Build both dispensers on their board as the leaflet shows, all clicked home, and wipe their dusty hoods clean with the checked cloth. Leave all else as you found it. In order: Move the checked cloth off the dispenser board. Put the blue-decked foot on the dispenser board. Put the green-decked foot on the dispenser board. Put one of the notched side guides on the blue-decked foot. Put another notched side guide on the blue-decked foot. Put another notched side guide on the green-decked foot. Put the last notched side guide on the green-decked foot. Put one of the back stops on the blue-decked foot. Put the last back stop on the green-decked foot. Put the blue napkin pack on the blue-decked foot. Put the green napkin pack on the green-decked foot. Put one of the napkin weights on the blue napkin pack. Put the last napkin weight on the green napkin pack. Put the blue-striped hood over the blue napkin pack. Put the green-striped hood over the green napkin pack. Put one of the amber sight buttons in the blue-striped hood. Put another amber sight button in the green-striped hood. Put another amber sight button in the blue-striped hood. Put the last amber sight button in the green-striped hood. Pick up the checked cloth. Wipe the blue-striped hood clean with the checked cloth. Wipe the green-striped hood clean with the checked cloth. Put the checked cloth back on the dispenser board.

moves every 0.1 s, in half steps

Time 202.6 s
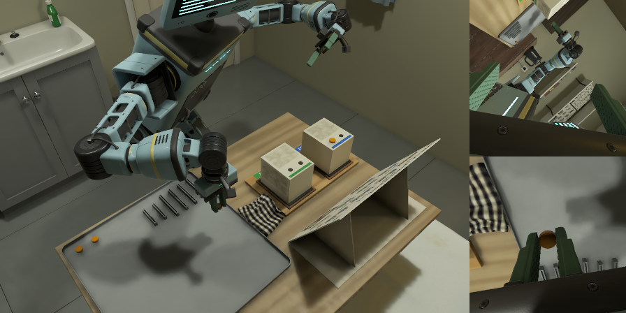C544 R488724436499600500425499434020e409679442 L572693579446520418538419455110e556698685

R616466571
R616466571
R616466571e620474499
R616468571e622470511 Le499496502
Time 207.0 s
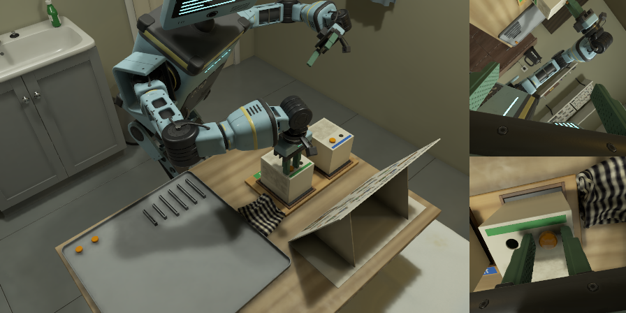C544 R538723467499600500425500434032e465675447 L572693579446520418538419455110e556697685

hold
R500484500
R500466500e501476502
R500458500
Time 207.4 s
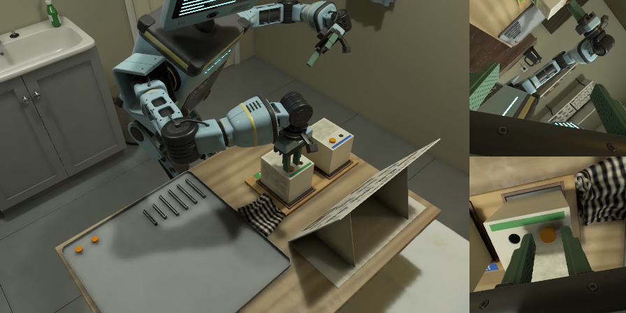C544 R538719467499600500425499434032e465673447 L572694579446520418538419455110e556698685

R500462500
R501476502
hold
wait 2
R499500498
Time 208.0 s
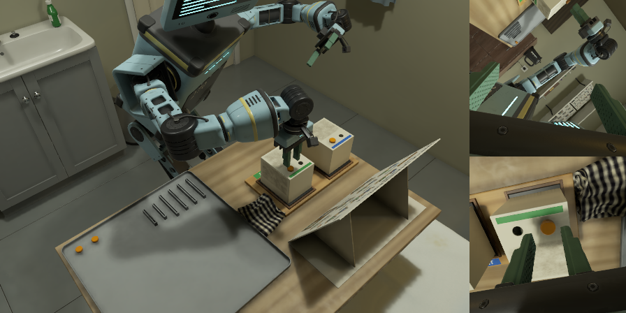C544 R538715467499600500425499434032e465670448 L572693579446520418538419455110e556698685

R497500497 L498500499 B500501500
R496500495 L495500495 B501503500
R494500493 L494500493 B501505500
R493500491 L493500491 B501506500
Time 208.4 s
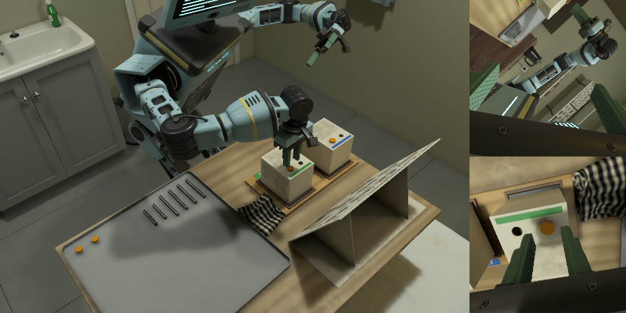C544 R538715467499600500425500434032e465670448 L572693579446520418538419455110e557698686

R489500491 L490500488 B502507500
R486500487 L486500487 B502509500
R487500483 L487500485 B502510500
R485500485 L485500485 B503511500
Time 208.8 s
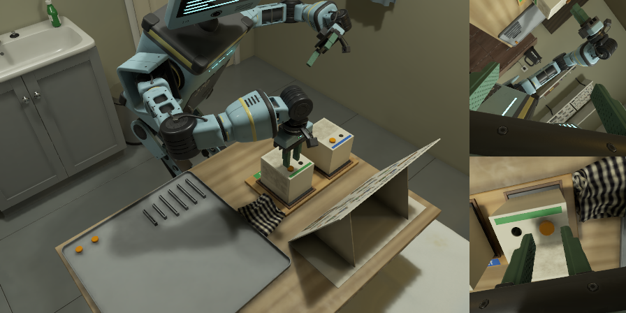C544 R538715467499600500425500434032e464671450 L572693579446520418538419455110e560699688

R483500484 L482500482 B503512500
R482502480 L482502480 B503513500
R479500479 L479500479 B503514500
R479498477 L479500479 B503515500
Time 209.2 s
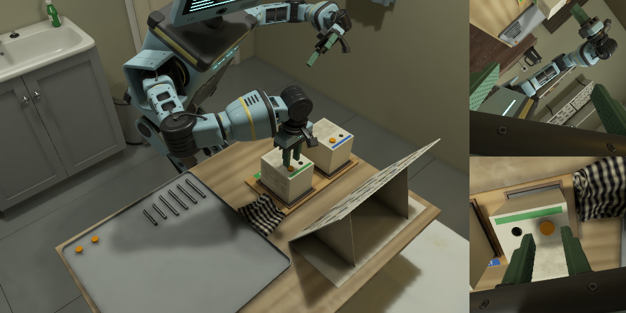C544 R538715467499600500425500434032e464671452 L572693579446520418538419455110e565700690

R479500477 L479500477 B503515500
R477500477 L479500477 B504516500
R477500477 L478500475 B504516500
R478500475 L478500475 B504516500
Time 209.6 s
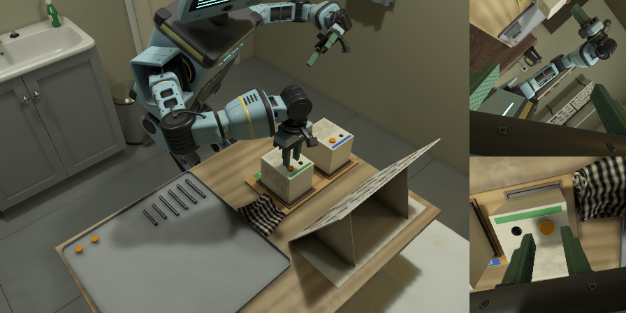C544 R538715467499600500425500434032e463672456 L572693579446520418538419455110e571701693

R476500476 L477500477 B504516500
R476500476 L477500477 B504517500
R476502476 L478500475 B503516500
R477502477 L479500477 B503516500
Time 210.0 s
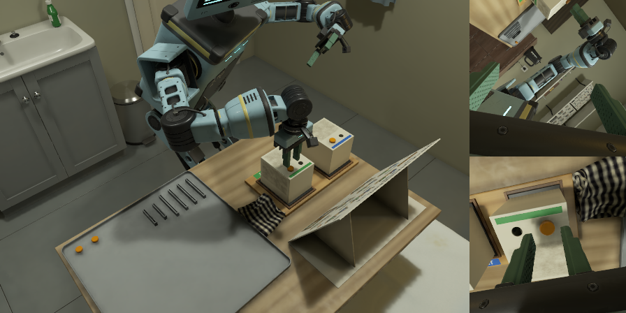C544 R538715467499600500425500434032e463673459 L572693579446520418538419455110e578703695

R477500477 L477500477 B504515500
R479500479 L477500477 B504515500
R481500478 L481500478 B503514500
R482500480 L482500482 B503513500
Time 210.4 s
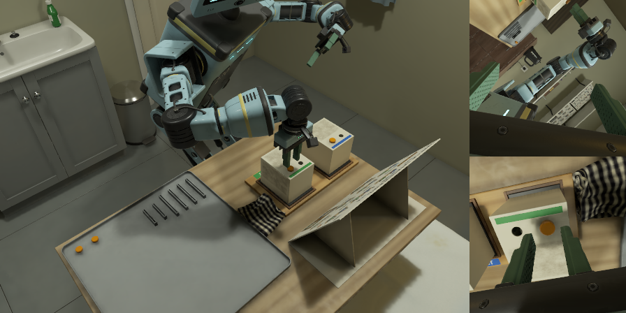C544 R538715467499600500425500434032e463674463 L572694579446520418538419455110e584704696

R482500482 L482498482e506496490 B503512500
R485500483 L485500483 B502511500
R487500485 L487500485 B502510500
R486502487 L488502487 B502509500
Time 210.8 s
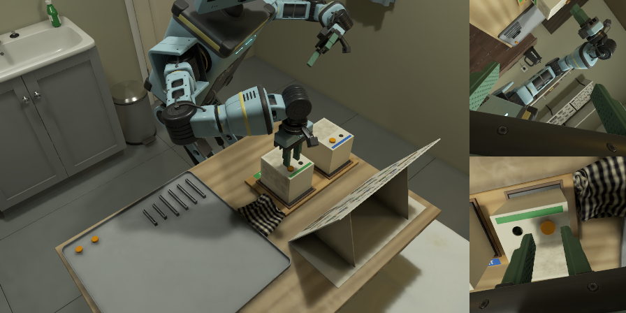C544 R539715467499600500425499434032e463673467 L572694579446520418538419455110e589704698

R488500489 L490498488 B502507500
R493500491 L493500491 B501505500
R494500493 L492500494 B501504500
B501503500
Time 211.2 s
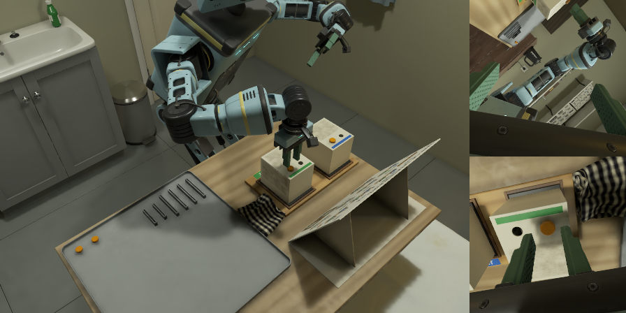C544 R539715467499600500425499434032e463674468 L572693579446520418538419455110e591704698

R498500499 L498500499
hold
hold
hold
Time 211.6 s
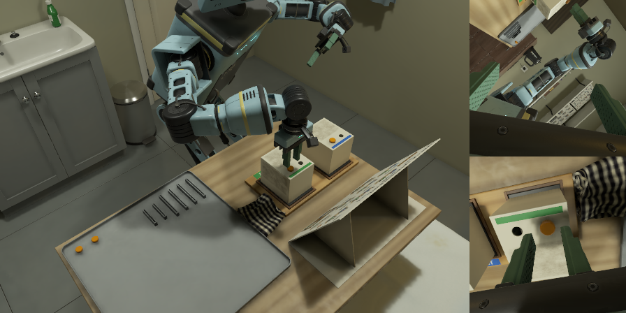C544 R538715467499600500425499434032e463674468 L572693579446520418538419455110e592704698

hold
R483492490
R459486478
R427486462
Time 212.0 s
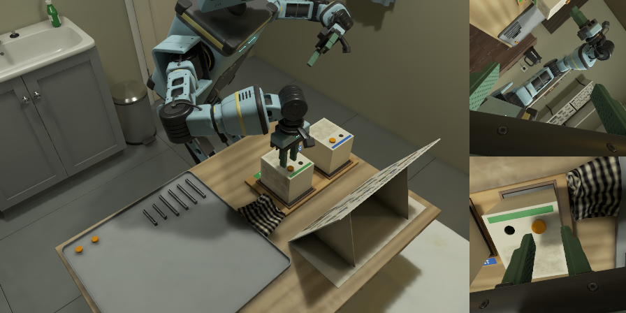C544 R534713465499600500425499434032e459674468 L572693579446520418538419455110e592704698

R403494451500500500504
R384508442
R377518439
R373524442
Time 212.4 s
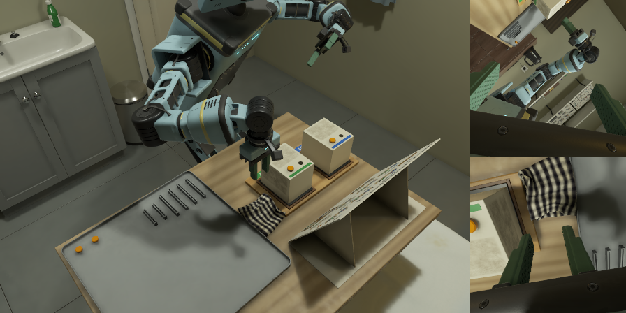C544 R511714453499600500425500434036e439677470 L572693579446520418538419455110e592704698

R372528445500500500500
R371528449
R370528452
R369528456
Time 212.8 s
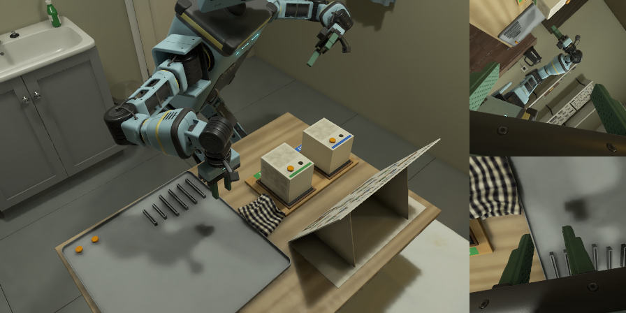C544 R484720442500600500425500434036e417681478 L572693579446520418538419455110e592704698

R366530461e424518548 Le500500500
R365528465e429522551
R365528472e436518552
R363530479e440512552
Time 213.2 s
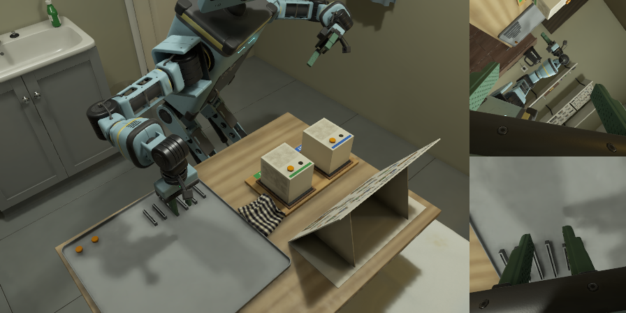C544 R455726434500600500425500434036e402685488 L572693579446520418538419455110e592704698

R362530483e446510553
R363528487e452512551
R362528489e460510549
R361528494e465506545
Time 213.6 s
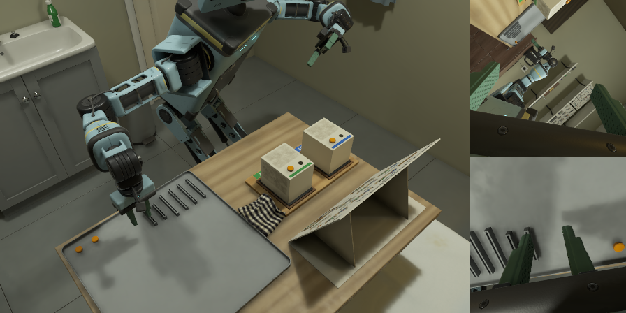C544 R429732431500600500425500434036e392687499 L572693579446520418538419455110e592704698

R364528497e470504542
R369526500e478504531
R382524500e485506521
R411518500
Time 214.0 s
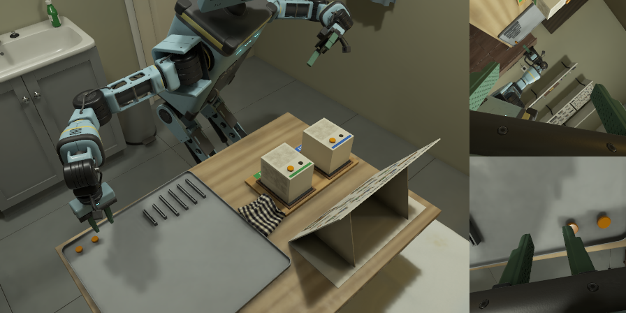C544 R401737430500600501425500434036e387688506 L572693579446520418538419455110e592704698

R444512499
R473506499
hold
hold
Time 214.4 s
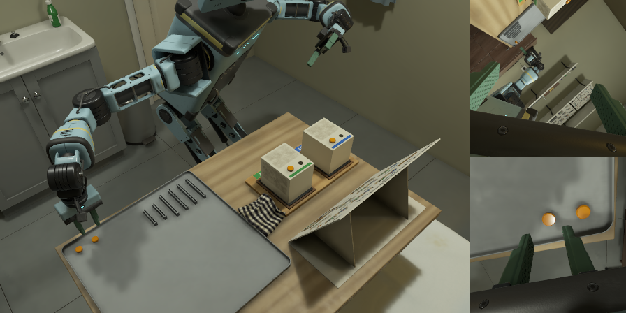C544 R390740430500600500425500434036e386688507 L572693579446520418538419455110e592704698

hold
R499512498
R499526498
R501538498
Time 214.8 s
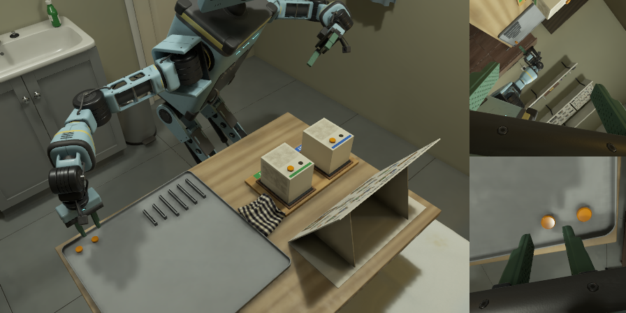C544 R390743430500600500425500434036e386689507 L572693579446520418538419455110e592704698

R501544498
R499542498e503516497
R500538500e502516499
R501530502e501512498
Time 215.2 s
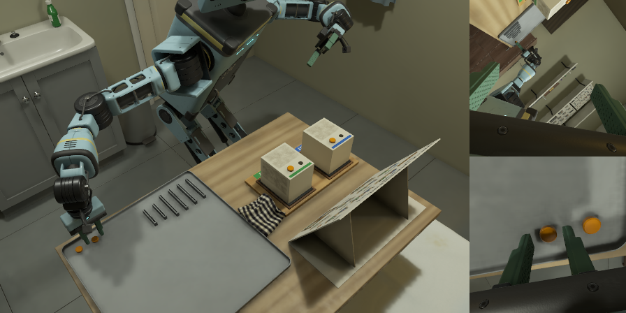C544 R390752430500600501425500434036e387691506 L572694579446520418538419455110e592704698

R500520500e501506498
R500510500e501506502
R500506500e500502500
hold
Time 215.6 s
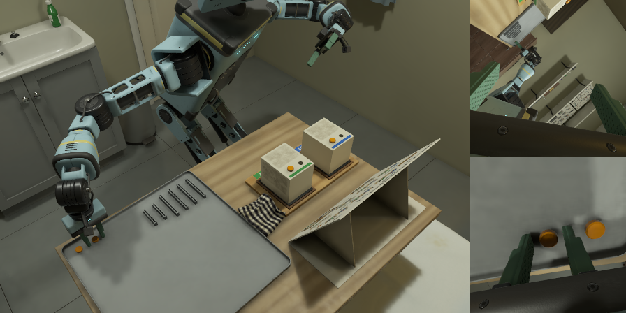C544 R390754430500600500425500434036e387693506 L572693579446520418538419455110e592704698

hold
hold
R500500500500500500474
hold
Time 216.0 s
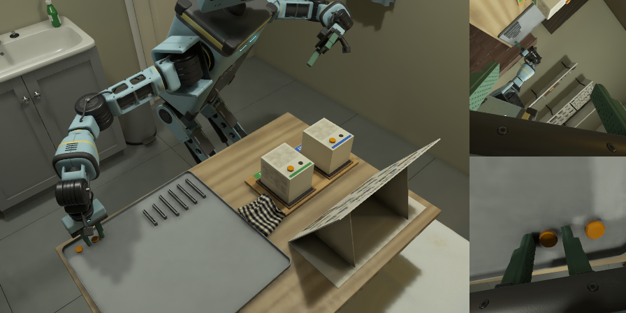C544 R390754430500600500425500434025e387692506 L572693579446520418538419455110e592704698

hold
hold
hold
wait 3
R506480500
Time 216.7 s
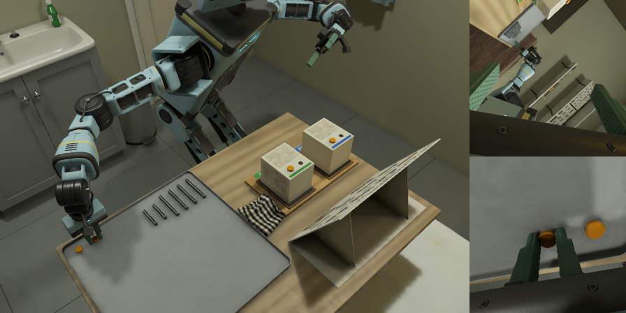C544 R390754430500600500425500434020e387692506 L572693579446520418538419455110e592704698

R515460502
R541448505e497490503
R569448508e499492498
R599454511e504492491
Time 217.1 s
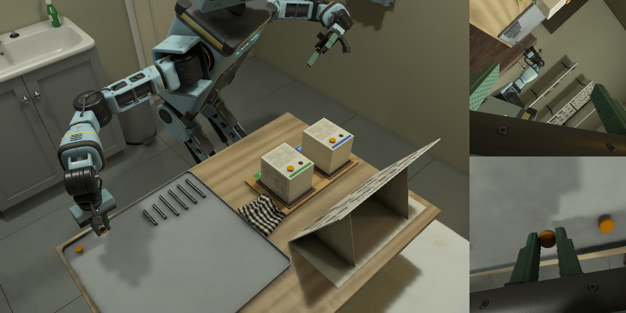C544 R401743431500600500425500434020e386690507 L572693579446520418538419455110e592704698

R620462514e508492485
R630468517e514494477
R632468517501500498500e522494467
R634466518e528494461
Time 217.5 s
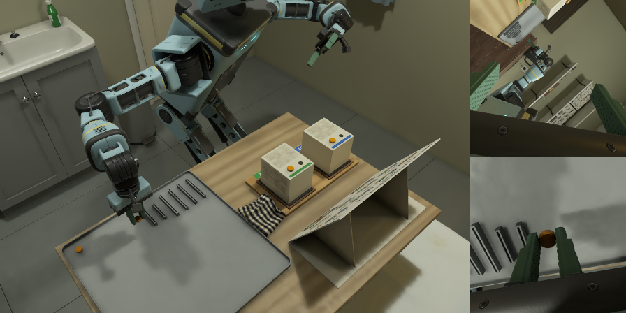C544 R428736435500600500425500434020e389689502 L572693579446520418538419455110e592704698

R631466521e533490455
R633466523e540490451
R632468527e547490447
R630466527e555488445
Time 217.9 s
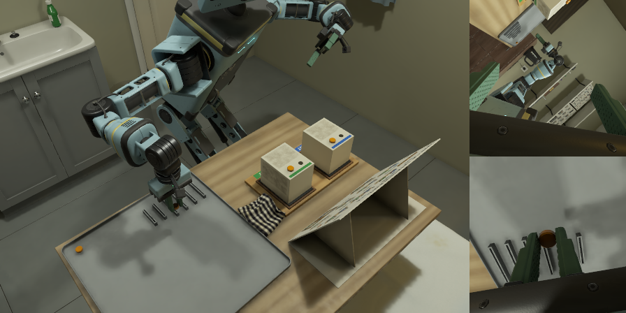C544 R457729441500600500425500434020e398687492 L572693579446520418538419455110e592704698

R627466530e561486445
R628466534
R627466539
R626468541
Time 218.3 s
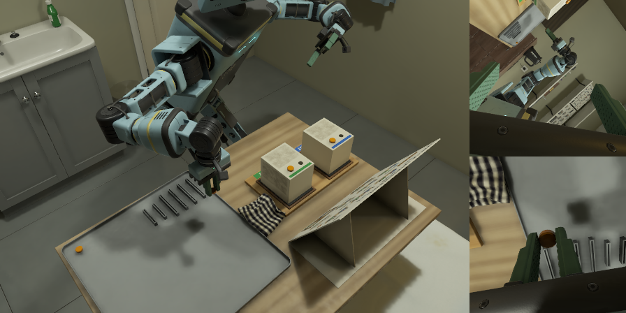C544 R484722448500600500425500434020e413683480 L572693579446520418538419455110e592704698

R625466544
R621466547
R623466552
R622468555e606470472
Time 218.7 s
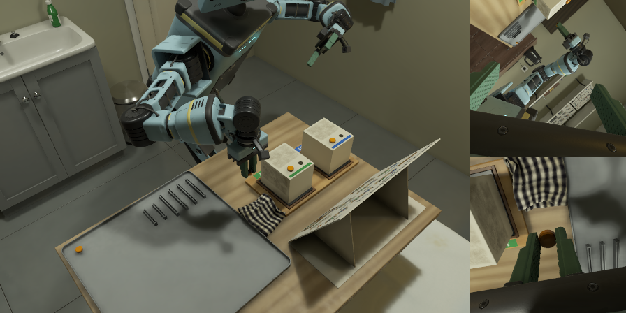C544 R510715459499600500425500434020e433678471 L572693579446520418538419455110e592704698

R622472557e609466482
R621480559
R620490564
R619494568
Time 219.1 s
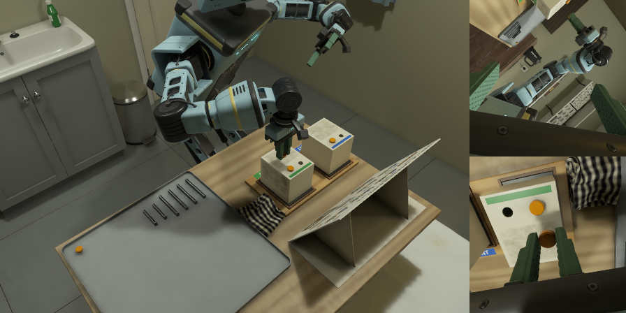C544 R536711472499600500425500434020e457672468 L572693579446520418538419455110e592704698

R617500569
R616498571e617478523
R614500574
R613500576
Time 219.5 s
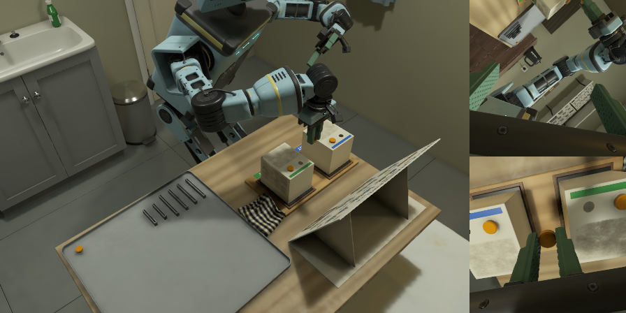C544 R560711488499600501425500434020e483669473 L572693579446520418538419455110e592704698

R611502575
R603508569
R593516563
R564524542
